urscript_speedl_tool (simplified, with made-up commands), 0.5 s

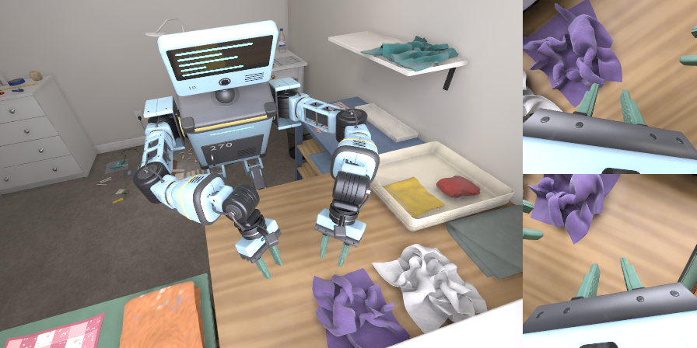R -24 630 385, 30 92 -26, -64 -1 -77, 38. L 137 630 407, -18 95 -27, -83 0 56, 40. Base. Camera 1488, -5 63 78, 100 8 0

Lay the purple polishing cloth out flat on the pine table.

right: speedl(in_tool([0.022, -0.004, 0.011, -0.04, 0.02, 0.16]), a=5)
right: rq_move(166)
left: speedl(in_tool([0.032, 0.011, 0.015, 0.02, 0.01, -0.04]), a=5)
left: rq_move(162)
set_base([0.000, 0.000, 0.000])
